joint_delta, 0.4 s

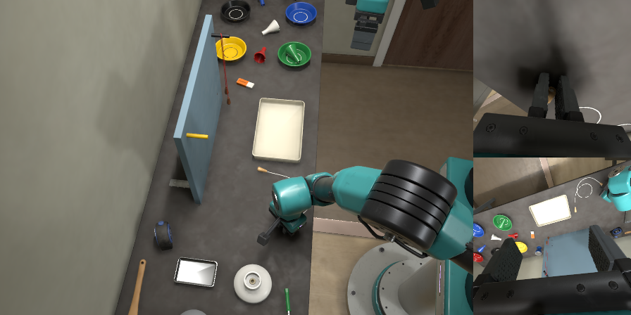R joints -28 10 93 -18 87 30, 493 -194 504, 0 0 -100, 0 100 0, 94. L joints -17 50 116 -46 27 -68, 571 79 14, 0 0 -100, 79 -61 0, 13. Camera 546 499 1095, 17 -48 -86, -96 -26 -5

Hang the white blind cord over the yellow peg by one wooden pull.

L496492498516508487487
